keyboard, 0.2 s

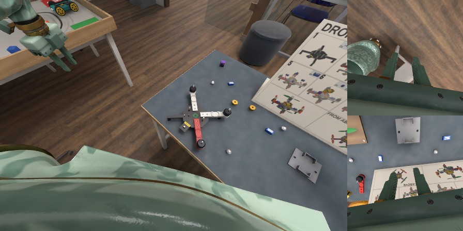R 521 249 84, -1 100 0, -81 -1 58, 35. L -418 312 399, 0 100 0, 22 0 98, 31. Base. Head 14 62. Camera 433, 0 88 47, 100 0 0

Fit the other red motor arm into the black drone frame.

R> d56 s17 e5
